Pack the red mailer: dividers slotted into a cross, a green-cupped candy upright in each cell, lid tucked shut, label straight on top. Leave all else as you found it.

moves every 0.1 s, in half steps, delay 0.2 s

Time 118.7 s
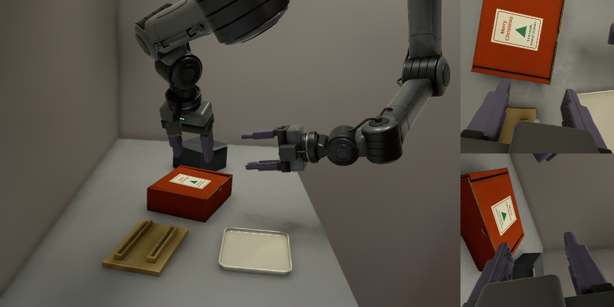C517 R517580513407521531480402506060e624535543 L489580496513591540595500468060e507498403

hold
hold
hold
hold
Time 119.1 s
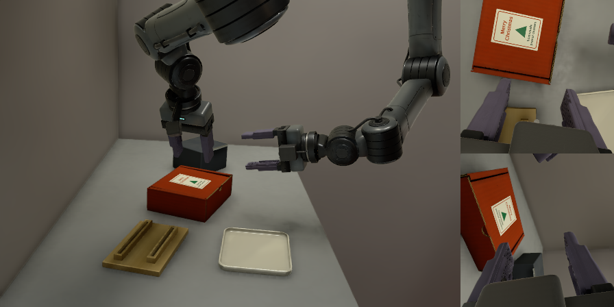C517 R517580513407521531480402506060e624535543 L489580496513591540595500468060e507498403

done
